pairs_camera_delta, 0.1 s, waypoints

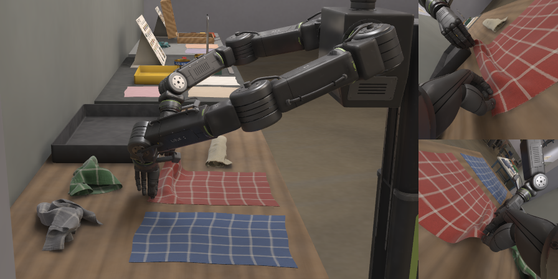R -113 39 1697, -12 96 27, 3 28 -96, 0, tips 14 37 102, 18 48 105, 3 47 105, -11 43 102, -23 45 92. L -147 143 1535, -1 96 28, 3 28 -96, 10, tips 13 -31 102, 17 -53 104, 4 -55 104, -11 -54 102, -24 -56 92. Base. Camera 570, 1 -96 -27

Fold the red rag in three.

R: position x=+0 y=+0 z=+0 thumb thumb_x=+0 thumb_y=+10 thumb_z=-5 index index_x=+0 index_y=-9 index_z=-3 middle middle_x=+0 middle_y=-4 middle_z=-2 ring ring_x=+0 ring_y=+0 ring_z=+0 little little_x=+0 little_y=+0 little_z=+0 | L: position x=+0 y=+0 z=+5 rotation rx=-0.2 ry=-0.1 rz=+0.0 grip=-10 thumb thumb_x=+2 thumb_y=-12 thumb_z=-4 index index_x=+0 index_y=+9 index_z=-3 middle middle_x=+0 middle_y=+6 middle_z=-1 ring ring_x=+0 ring_y=+5 ring_z=+0 little little_x=+0 little_y=+5 little_z=+0 | base forward=+0 left=+0 turn_left=+0.0
